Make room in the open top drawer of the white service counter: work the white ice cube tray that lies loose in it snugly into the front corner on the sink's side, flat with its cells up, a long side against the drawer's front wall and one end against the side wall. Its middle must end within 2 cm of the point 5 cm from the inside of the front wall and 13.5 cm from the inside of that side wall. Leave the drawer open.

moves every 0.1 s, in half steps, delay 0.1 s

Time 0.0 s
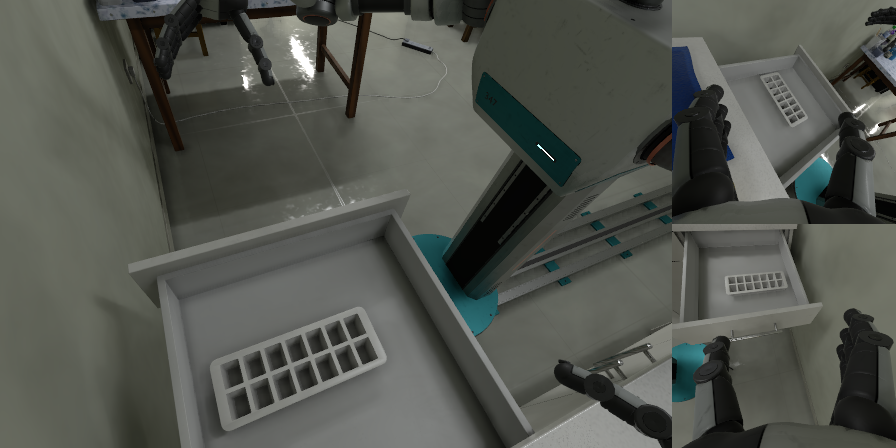C553 R462576374506561421403484480126t500425645i523574647m500574647r477574647e497589479 L551576249420549535522470593126t500576645i523426647m500426647r477426647e679557247

hold
R506504487502500501500
R516512465504500499500
R523520442508502501500
R532526424510502501500
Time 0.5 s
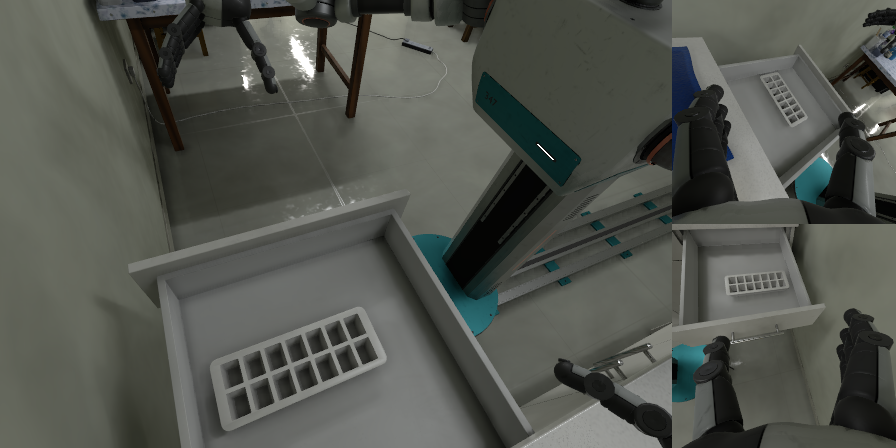C553 R466579365505565424403484480126t500425645i523574647m500574647r477574647e496590474 L551576249420549535522470593126t500576645i523426647m500426647r477426647e679557247

R537530413513502500500
R538532412513502500500
R538532412512502502500
R541532410512502502500
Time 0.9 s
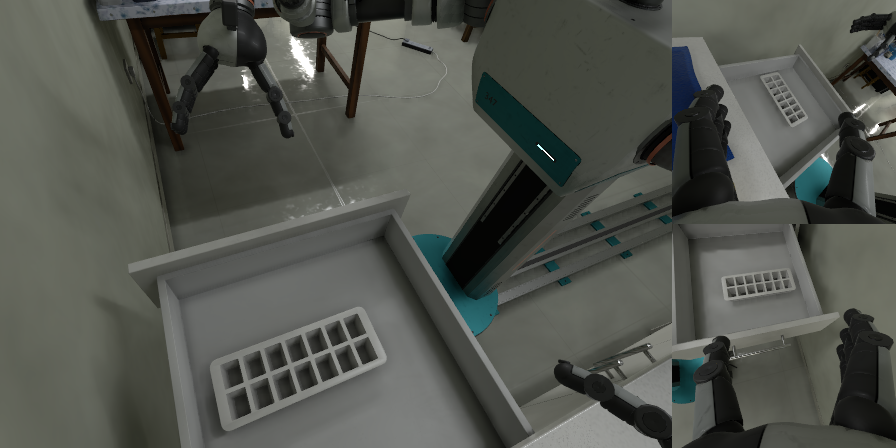C553 R474587345504572431403486479126t500425645i523574647m500574647r477574647e493590458 L551576249420549535522470593126t500576645i523426647m500426647r477426647e679557247

R541532410513502500500
R539532410513502500500
R539532410512502502500
R541530410512502502500
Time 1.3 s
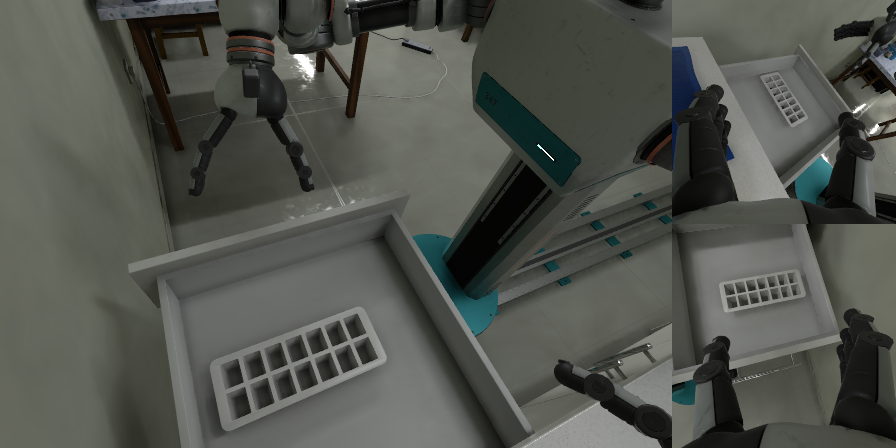C553 R483594325503578438403488479126t500425645i523574647m500574647r477574647e493590438 L551576249420549535522470593126t500576645i523426647m500426647r477426647e679557247

R541532410513502500500
R539532410513502500500
R538532412512502502500
R540532412512502502500e528480410
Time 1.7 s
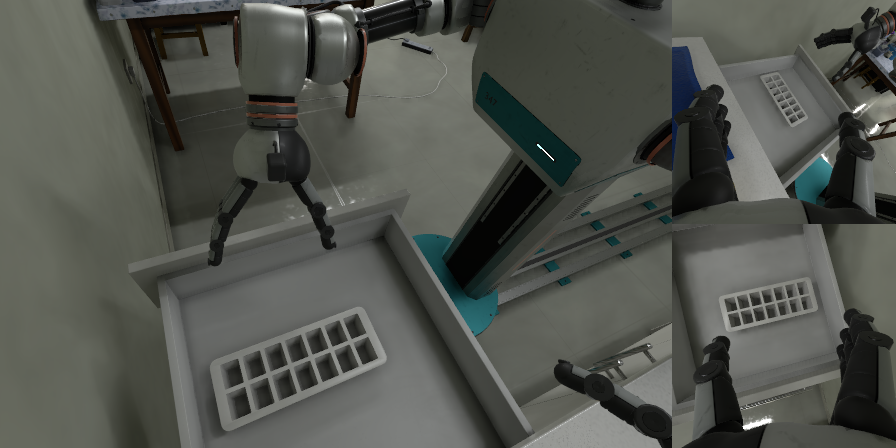C553 R490600308503584445403490479126t500425645i523574647m500574647r477574647e497587418 L551576249420549535522470593126t500576645i523426647m500426647r477426647e679557247

R541532410512502502500e535478408
R539532410512502502500e543474405
R537540413512502502500e550480407
R535552421510502501500
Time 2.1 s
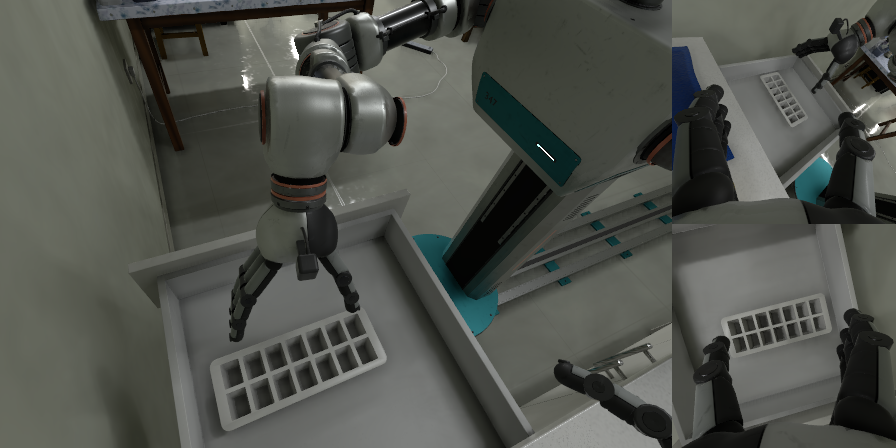C553 R499608288502589454403491479126t500425645i523574647m500574647r477574647e507582397 L551576249420549535522470593126t500576645i523426647m500426647r477426647e679557247

R528564436
R521572450
R513566466
R508552477
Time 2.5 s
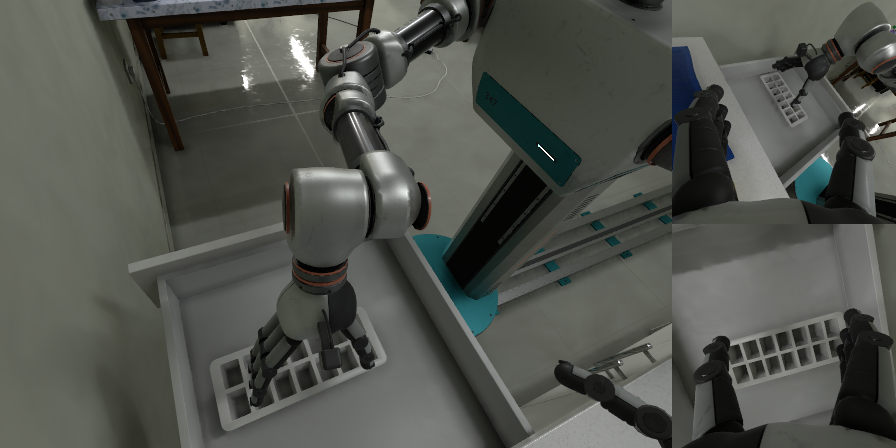C553 R504623277501590456403491479126t500425645i523574647m500574647r477574647e516585386 L551576249420549535522470593126t500576645i523426647m500426647r477426647e679557247

R504532487
R502514494500500500500
hold
hold
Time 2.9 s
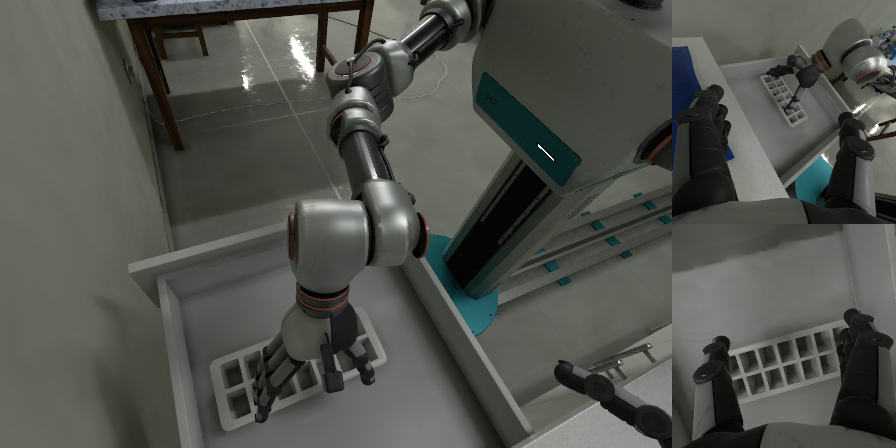C553 R505627275501590456403491479126t500425645i523574647m500574647r477574647e518587384 L551576249420549535522470593126t500576645i523426647m500426647r477426647e679557247

R499502502
R500520500
R500542500
R500560500
